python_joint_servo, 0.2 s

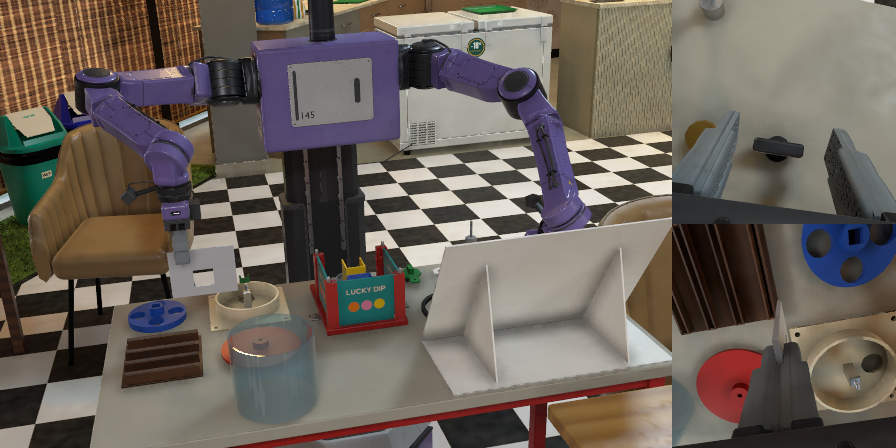R joints 114 76 55 109 -63 -91 -31, 459 -379 177, 1 -1 -100, -100 1 -1, 3. L joints 86 34 50 53 -20 -113 46, 475 363 60, -61 1 -79, 1 100 0, 67. Torso joints 786. Base. Camera 1896 -327 770, -92 17 -36, 20 98 -5
right.servo_j([1.983, 1.326, 0.955, 1.906, -1.095, -1.586, -0.537])
right.gripper.move(0.003)
left.servo_j([1.501, 0.601, 0.875, 0.922, -0.354, -1.978, 0.805])
left.gripper.move(0.067)
torso.move(0.786)
base.move(0.000, 0.000, 0.000)

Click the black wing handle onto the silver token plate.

right.servo_j([2.004, 1.242, 0.995, 2.039, -1.039, -1.628, -0.327])
right.gripper.move(0.000)
left.servo_j([1.504, 0.603, 0.874, 0.924, -0.354, -1.979, 0.806])
torso.move(0.785)
